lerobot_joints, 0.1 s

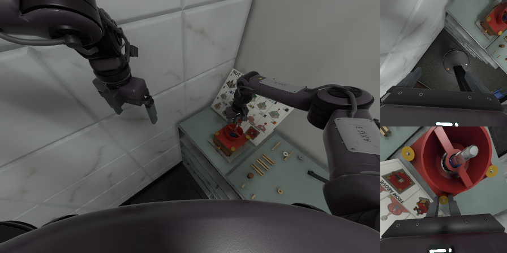R joints 83 33 -106 61 -69 4 -66, 586 -269 119, 0 0 -100, -10 99 0, 23. L joints 150 35 -123 121 -71 43 148, 394 149 440, 0 0 -100, -34 -94 0, 110. Torso joints 883. Base. Camera 131 -3 743, 57 -2 -82, -4 -100 0
{"right_j1.pos": 82.8, "right_j2.pos": 32.7, "right_j3.pos": -106.5, "right_j4.pos": 60.5, "right_j5.pos": -68.8, "right_j6.pos": 4.2, "right_j7.pos": -66.3, "right_grip.pos": 21, "left_j1.pos": 150.4, "left_j2.pos": 35.5, "left_j3.pos": -123.5, "left_j4.pos": 120.7, "left_j5.pos": -71.4, "left_j6.pos": 43.1, "left_j7.pos": 148.0, "left_grip.pos": 100, "t1.pos": 883.0, "forward.pos": 0.0, "left.pos": 0.0, "turn_left.pos": 0.0}

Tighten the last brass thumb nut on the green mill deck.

{"right_j1.pos": 79.7, "right_j2.pos": 33.6, "right_j3.pos": -100.0, "right_j4.pos": 60.0, "right_j5.pos": -71.8, "right_j6.pos": 0.0, "right_j7.pos": -40.5, "right_grip.pos": 0, "left_j1.pos": 150.4, "left_j2.pos": 35.6, "left_j3.pos": -123.4, "left_j4.pos": 120.9, "left_j5.pos": -71.4, "left_j6.pos": 43.1, "left_j7.pos": 148.1, "left_grip.pos": 100, "t1.pos": 883.1, "forward.pos": -0.2, "left.pos": -0.1, "turn_left.pos": 0.0}
